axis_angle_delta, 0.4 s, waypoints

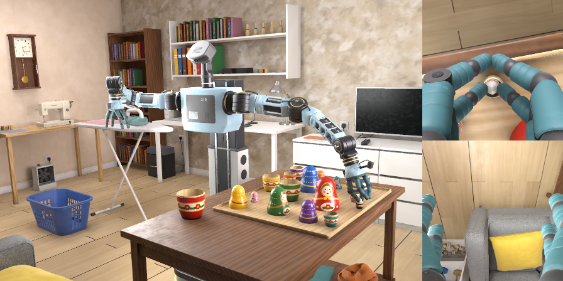R 391 -337 1065, 0 0 -100, 0 100 0, 112, tips 19 -66 131, 19 66 131, -19 66 131, -19 -66 131. L 124 854 817, 8 40 -91, 98 -20 0, 0, tips 19 6 131, 19 -8 131, -19 -13 132, -19 13 131. Base. Camera 1738 1426 1339, -76 -63 -17, -64 77 -3

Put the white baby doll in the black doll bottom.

right position: 0.0 0.0 0.0
left position: 0.0 0.0 -0.3; rotation: 0.25 0.57 -0.78 0.3; gripper: 2.6; thumb: 0.0 1.6 0.0; index: 0.0 -1.4 0.0; middle: 0.0 -1.0 0.0; ring: 0.0 0.9 -0.1
base: 0.0 0.0 0.0
